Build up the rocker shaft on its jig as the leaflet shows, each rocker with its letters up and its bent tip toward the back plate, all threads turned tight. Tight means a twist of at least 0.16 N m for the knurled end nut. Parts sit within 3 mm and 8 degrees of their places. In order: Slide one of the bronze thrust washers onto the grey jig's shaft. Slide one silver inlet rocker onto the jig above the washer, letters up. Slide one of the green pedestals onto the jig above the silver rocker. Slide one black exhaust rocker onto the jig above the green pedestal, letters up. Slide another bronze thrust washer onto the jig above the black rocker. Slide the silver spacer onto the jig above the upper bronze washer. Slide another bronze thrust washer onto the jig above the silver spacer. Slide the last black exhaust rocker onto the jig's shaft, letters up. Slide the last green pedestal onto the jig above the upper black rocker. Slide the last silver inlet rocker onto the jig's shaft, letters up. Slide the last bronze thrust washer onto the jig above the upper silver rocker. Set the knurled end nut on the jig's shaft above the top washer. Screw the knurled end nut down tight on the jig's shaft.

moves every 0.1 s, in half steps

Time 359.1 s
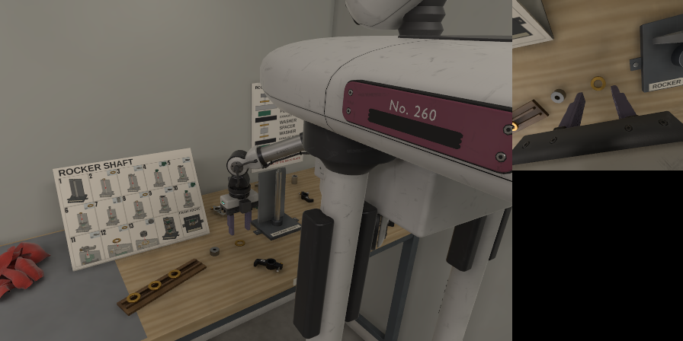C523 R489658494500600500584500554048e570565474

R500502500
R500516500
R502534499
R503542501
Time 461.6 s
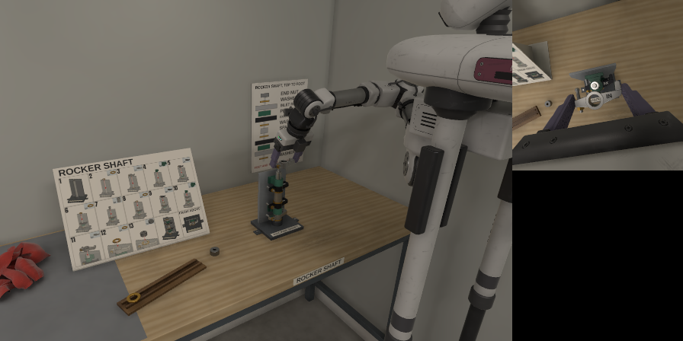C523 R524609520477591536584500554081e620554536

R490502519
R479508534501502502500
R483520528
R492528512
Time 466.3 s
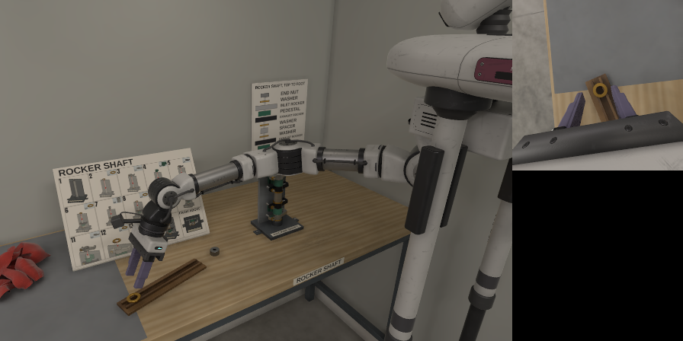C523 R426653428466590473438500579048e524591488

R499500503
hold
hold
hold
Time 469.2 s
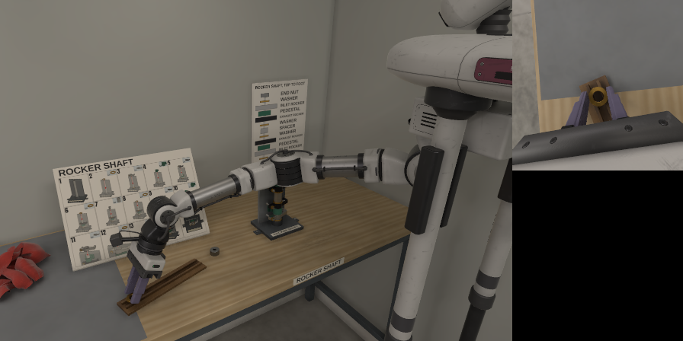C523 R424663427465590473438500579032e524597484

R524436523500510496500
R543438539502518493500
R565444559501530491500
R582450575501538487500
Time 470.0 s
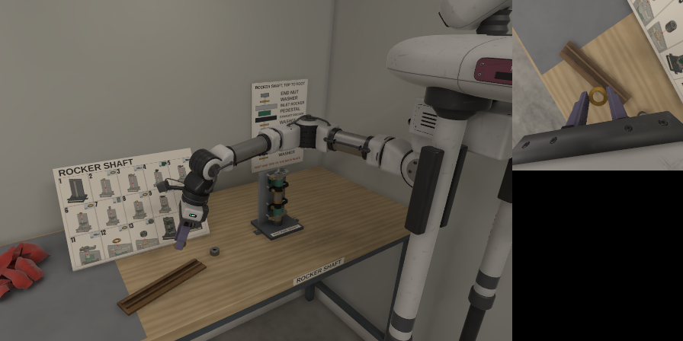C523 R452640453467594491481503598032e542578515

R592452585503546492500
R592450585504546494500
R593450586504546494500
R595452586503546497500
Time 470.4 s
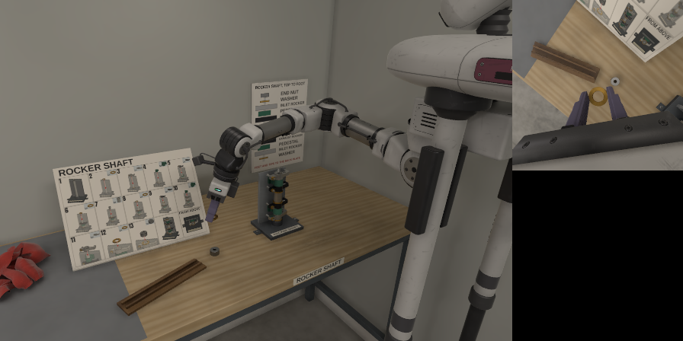C523 R472629471469595504515500599032e559568527

R592452585504546499500
R592450585504546500500
R593450586505546502500
R593450586506546504500
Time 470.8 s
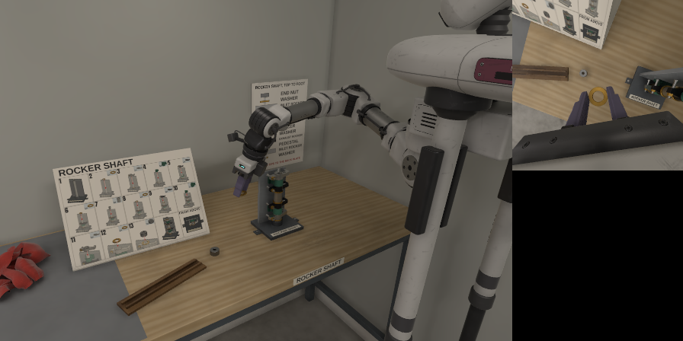C523 R492618489472594517547498588032e581558534

R596456588505546507500e611474515
R596464588505546507500e613482510
R593476586505546509500
R586488580505542509500
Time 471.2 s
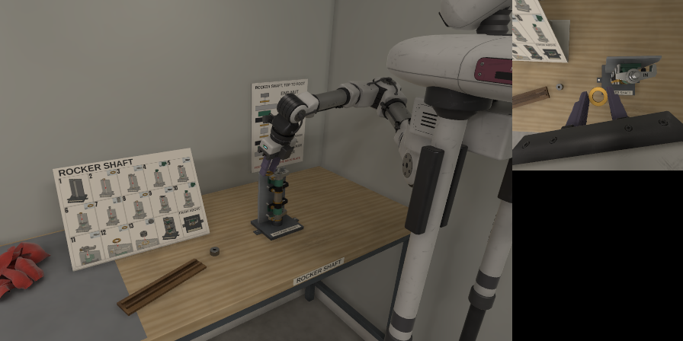C523 R512611508474592530574499567032e605554536

R569496563505532507500
R546502542504520505500
R521502522503510503500
hold
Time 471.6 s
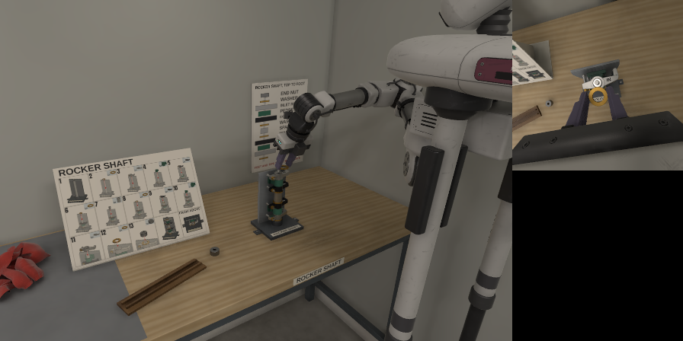C523 R523611518476590537584500554032e619554535

hold
R500500500
R499500503
R491502516
R483506528
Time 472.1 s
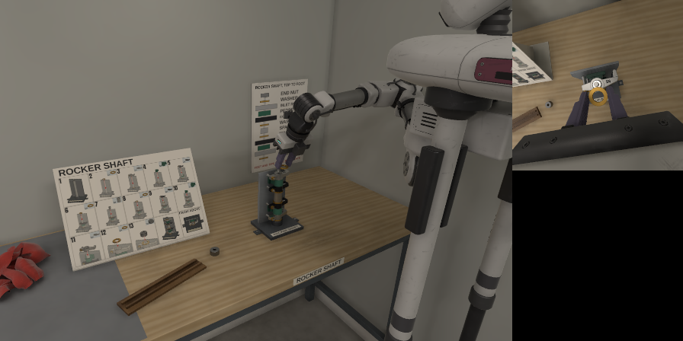C523 R523611519476590537584500554032e618554536

R482516526
R489524517
R495524508
R499520503
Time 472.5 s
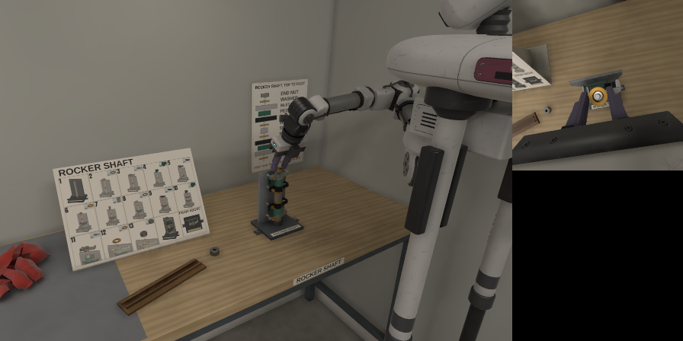C523 R520615523476590537584500554032e617556537

R500516500
R500514500
hold
R500504500
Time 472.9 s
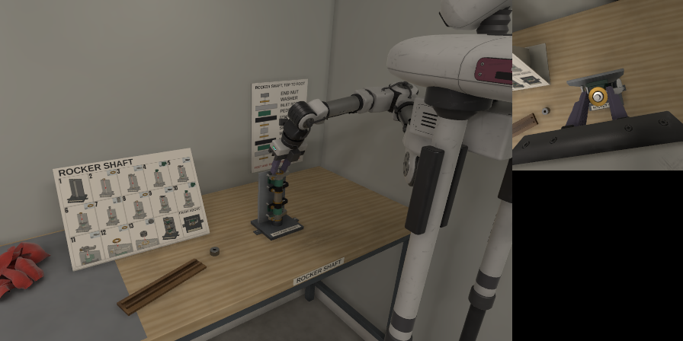C523 R520617523476590537584500554032e617557537

hold
hold
R501502502499500498512
R501500502
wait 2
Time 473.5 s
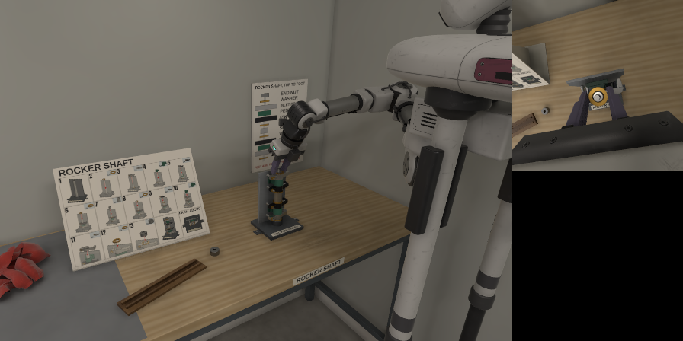C523 R520617523476590537584500554032e617557537

hold
hold
hold
hold
R513492478
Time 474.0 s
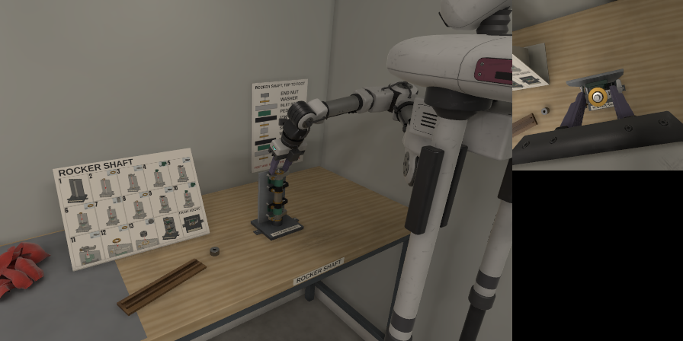C523 R520617524477590537584500554044e617557537

R526486456
R527488436499494498500
R515498428499486492500
R478522436497470482500
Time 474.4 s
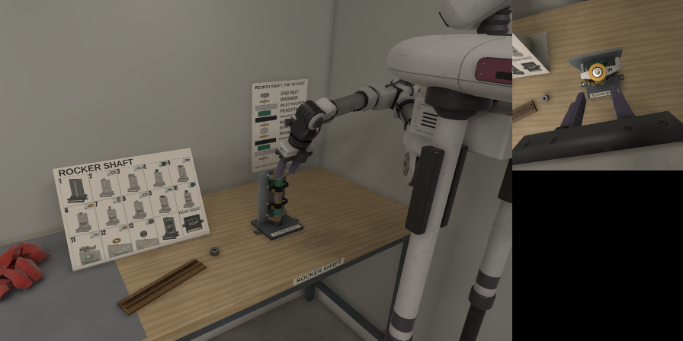C523 R524615513476590536582499557044e616554536

R439548448497454475500
R419562456496448474500
R418562459494446474500
R418560459493446477500
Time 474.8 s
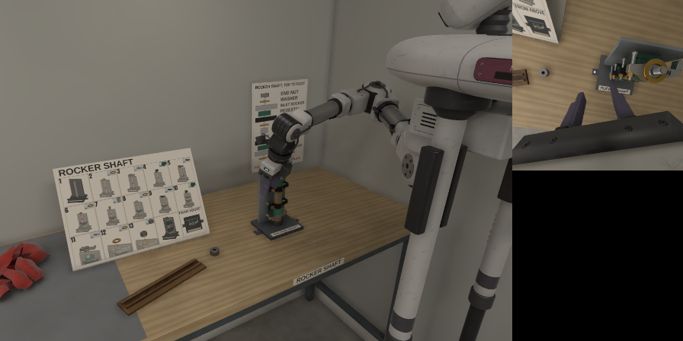C523 R510627501484595526554487583044e593558537

R418562459491446478500
R416562459492444479500
R416560459491444482500
R418560459490444485500
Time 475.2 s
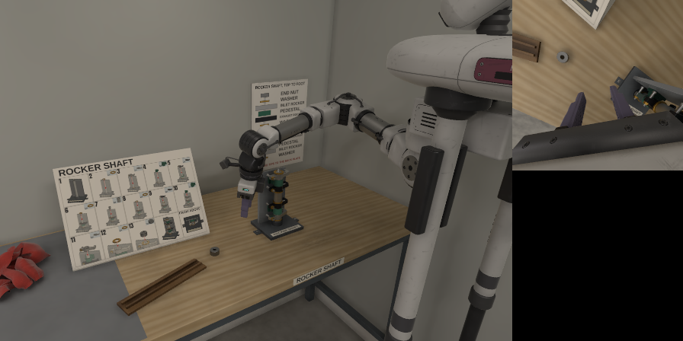C523 R494639493490598516518486597044e571567533

R418560459488444485500
R421558462487446488500
R428552463488450492500
R444540472492462495500
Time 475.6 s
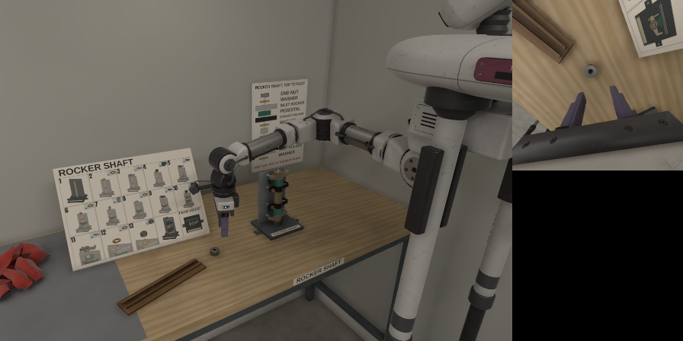C523 R477651484498600504477495597044e554578525

R463526482494474496500
R480512493
R495504498498496501500
hold
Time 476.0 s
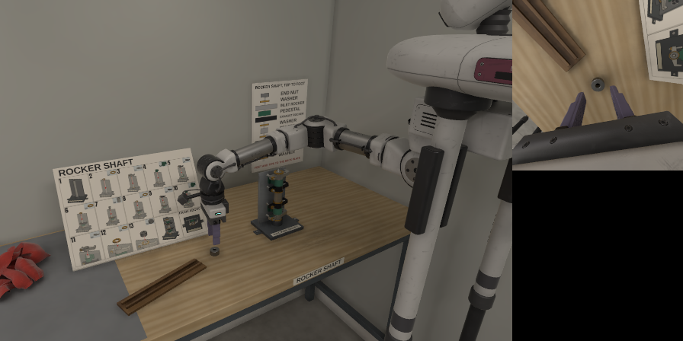C523 R470657481500600500461500592044e549582521

hold
R499516503
R499534503
R501542502
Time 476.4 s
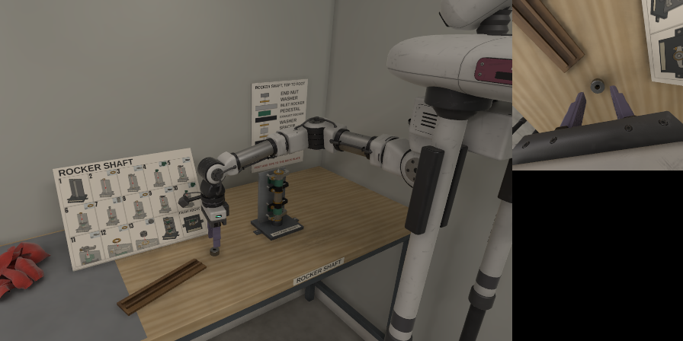C523 R470660481500600500461500592044e549584521

R500540500
R500534500
R500526500
R500516500
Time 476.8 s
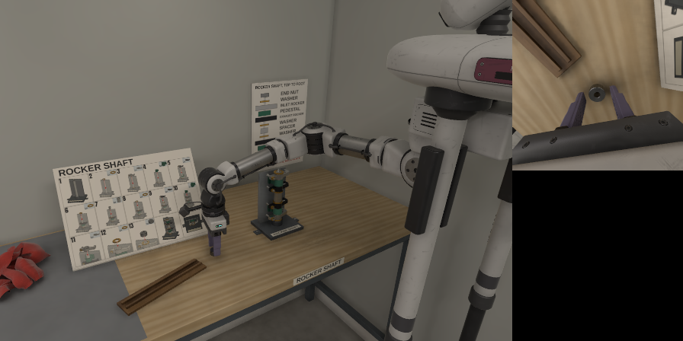C523 R470667481500600500461500592044e549587520

R500508500500502500500
hold
hold
R500500500500500500474
hold
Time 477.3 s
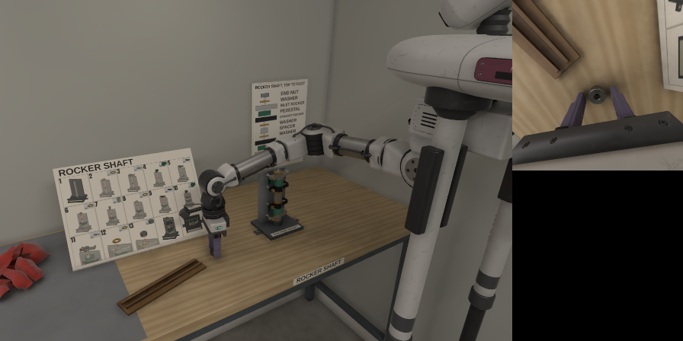C523 R470668481500600500462500592044e549588520

hold
hold
hold
hold
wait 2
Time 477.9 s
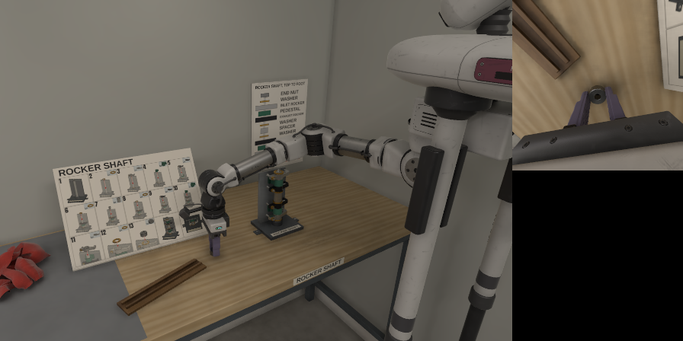C523 R470668481500600500462500592028e549588520

R500474500500498500500
R503448503500494500500
R512432510500480500500e519470516
R519430516500466500500
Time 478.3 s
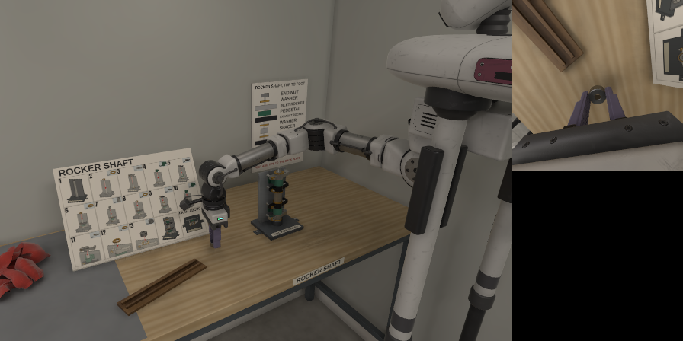C523 R471659482500600500455500590028e551583522

R526436524500452500500
R530440529500442500500
R536446531500438500500
R536448531502436499500
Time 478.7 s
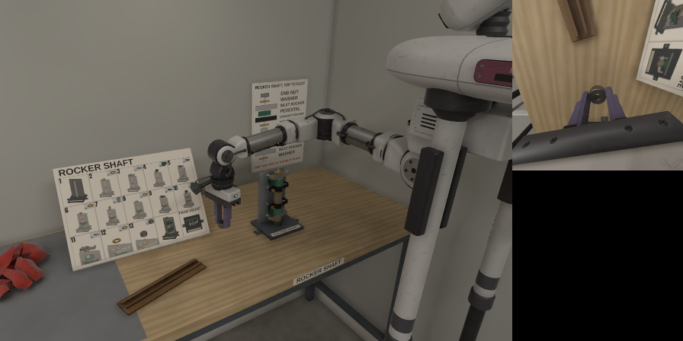C523 R478646488499600500424500565028e559577527

R533448530502436499500
R533448530500438500500
R533448530500438500500
R534448532502436499500
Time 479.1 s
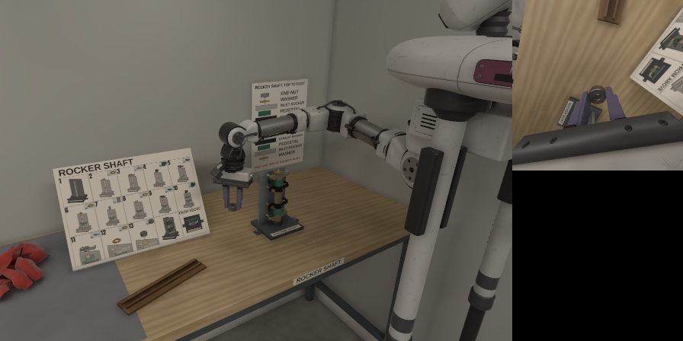C523 R485635495499600500403499523028e568571532

R533448530501436497500
R533446530499438498500
R535448529500438500500
R536450531500438500500
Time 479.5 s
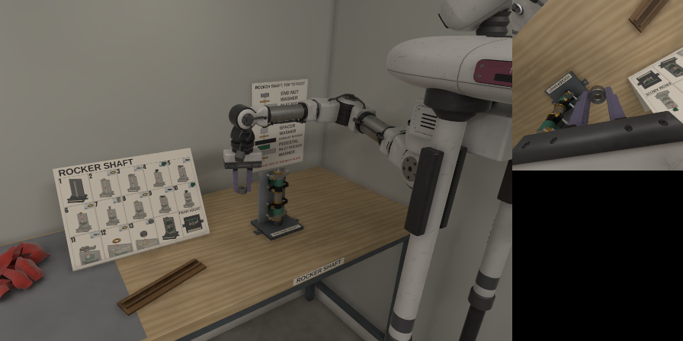C523 R492623501500600500403499476028e576567535

R534452532502436499500
R536456531502436499500
R536462533500438500500
R540468536500438500500
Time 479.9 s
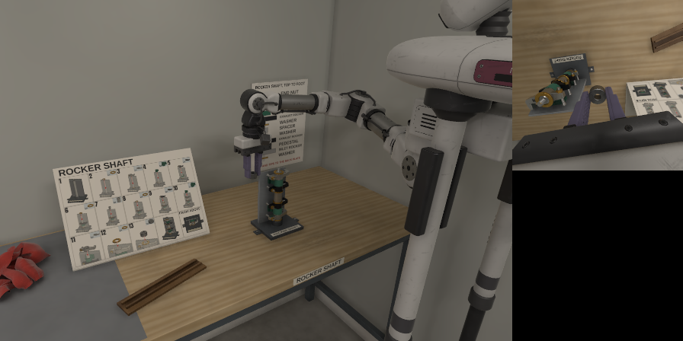C523 R500614508499600500424499435028e585565537

R543474539500436500500
R543480539502436499500
R546488542502438499500
R546496542502440499500
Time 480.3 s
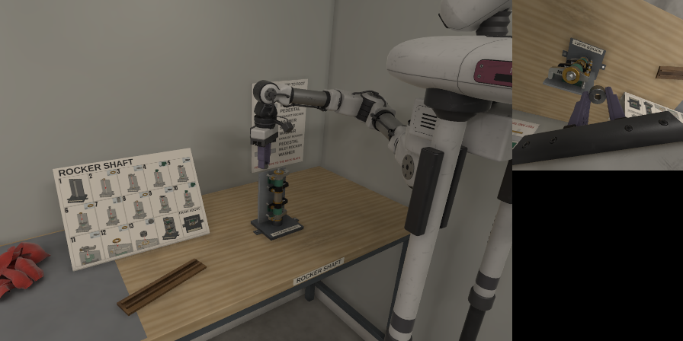C523 R509609517499600500462500407028e596567539

R540500536500450500500
R530502527500462500500
R515502516502478499500
R504500505
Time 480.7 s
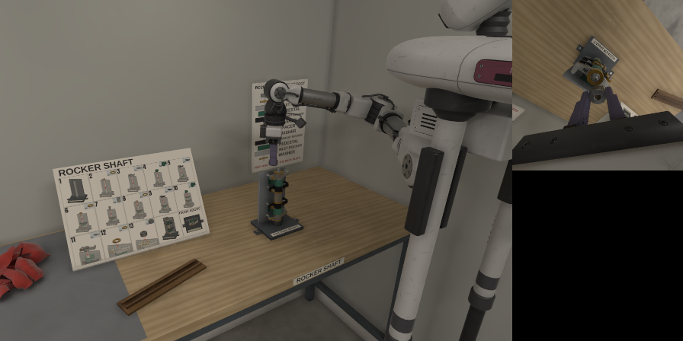C523 R515610523499600500490500400028e603569540

R500500500499500498500
hold
hold
R516504498
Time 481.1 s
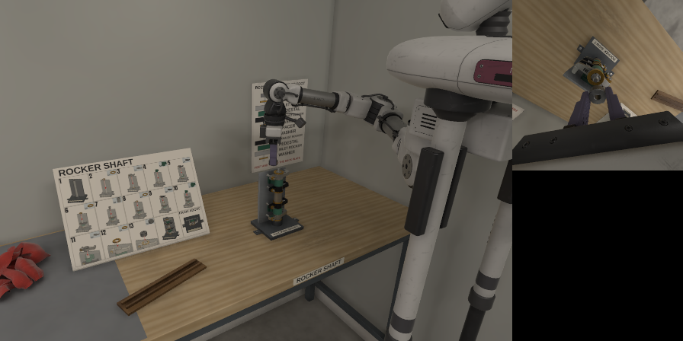C523 R515610523500600500491500400028e602569540

R529508497
R525510497
R513512499
R504514499
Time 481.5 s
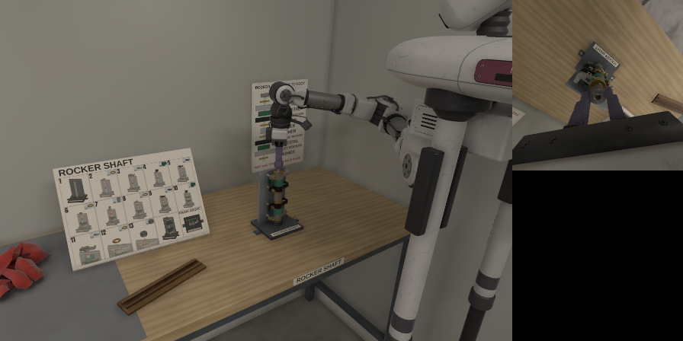C523 R520612523500600500491500400028e607571540

R502512499
R500514500
R500518500
R500520500
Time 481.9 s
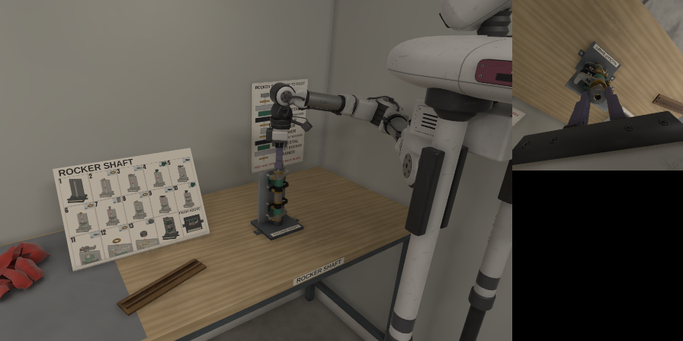C523 R520612523499600500490500400028e607571540

hold
hold
hold
R500508500
R499500498
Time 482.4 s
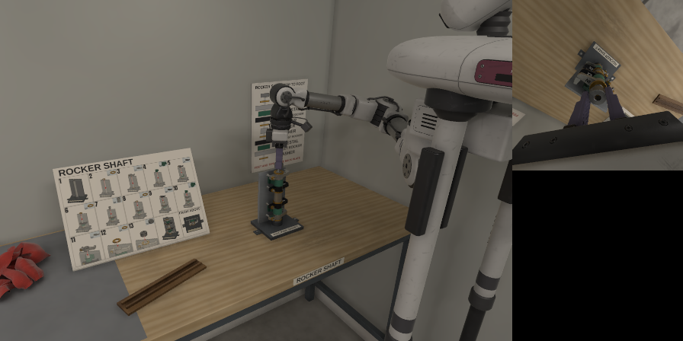C523 R520613523500600500490500400028e607571540

R501496497
hold
hold
R500498500
hold
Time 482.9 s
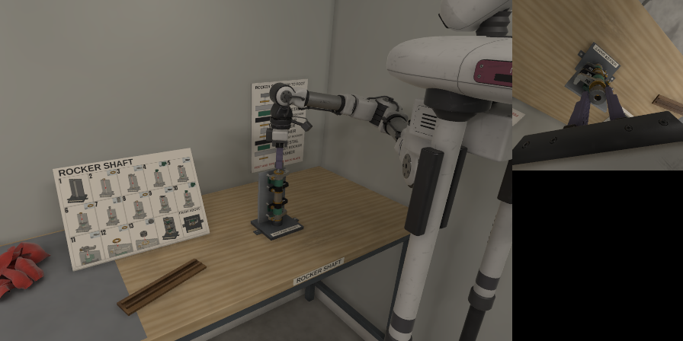C523 R520612522500600500491500400028e607571540

hold
R499502498
R497506499
R498508501
R500508500
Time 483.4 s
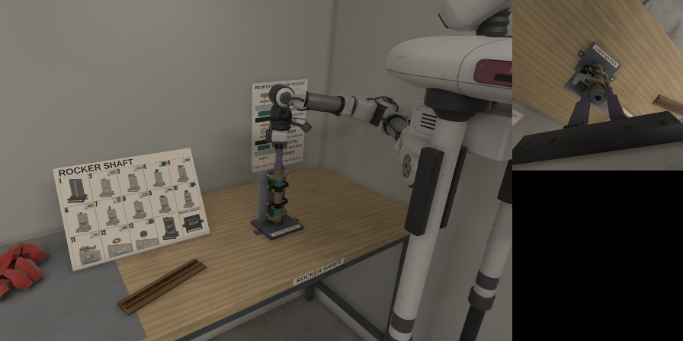C523 R520613522500600500491500400028e607571540

R500508500
R500508500
hold
hold
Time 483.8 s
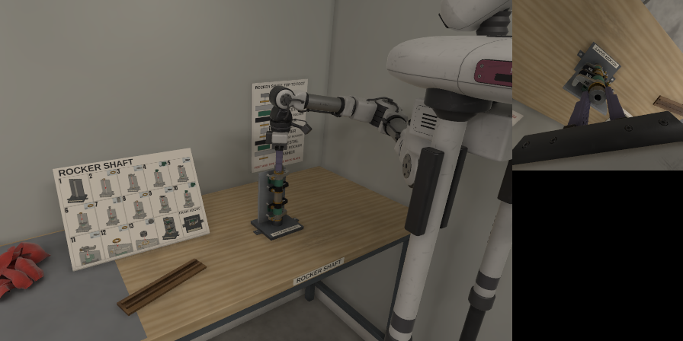C523 R520615522500600500491500400028e607572540

R500502500500548500500
R500502500500596500500
R498502501500616500500
R498502501500616500500
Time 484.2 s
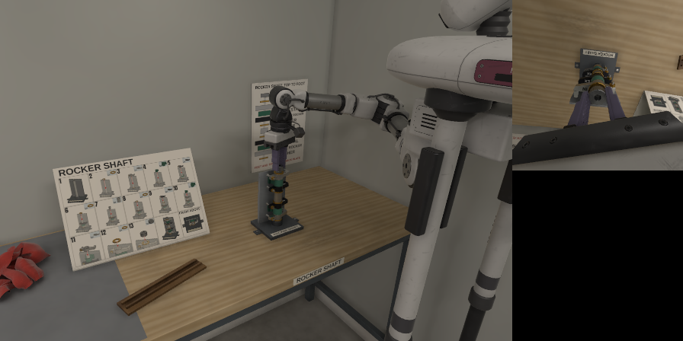C523 R520615522500600500431500428028e608569540

R498502501498616501500
R500502500498618501500e506484498
R498502501500618500500
R498502501500618500500
